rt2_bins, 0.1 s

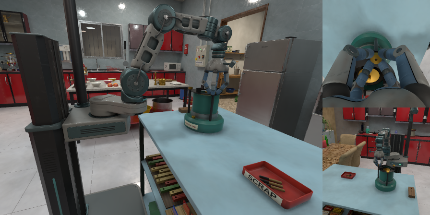R 585 -128 235, 0 0 -100, -72 69 0, 19, tips 0 -20 157, 19 0 157, 0 18 157, -19 0 157. Base. Camera 72 -758 374, 33 90 -29, 94 -34 2

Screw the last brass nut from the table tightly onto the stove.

0 128 128 128 128 128 94 248 128 128 128 128 128 128 128 128 128 128 128 128 128 128 128
